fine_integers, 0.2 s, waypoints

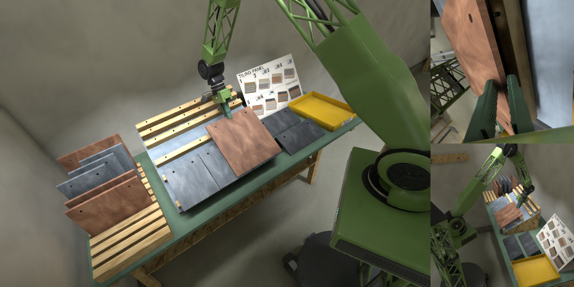R 682 -127 160, -37 19 -91, 81 -41 -41, 16. Camera 248 541 712, 48 -59 -65, -84 -52 -15
68236,-12733,16021,-23568,-14434,3109,1624

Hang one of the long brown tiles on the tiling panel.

69037,-13191,14243,-23655,-14489,2996,0
